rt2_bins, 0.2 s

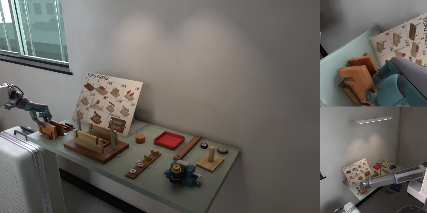R 557 512 69, 5 -49 -87, 99 11 0, 7, tips 15 36 122, 24 59 122, 7 58 123, -8 29 70, -17 30 61. Base. Camera 55 -609 597, 74 57 -36, 61 -79 2

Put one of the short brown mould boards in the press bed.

0 128 128 152 128 128 128 255 128 128 128 128 128 128 128 128 128 128 127 126 128 128 127 128 128 128
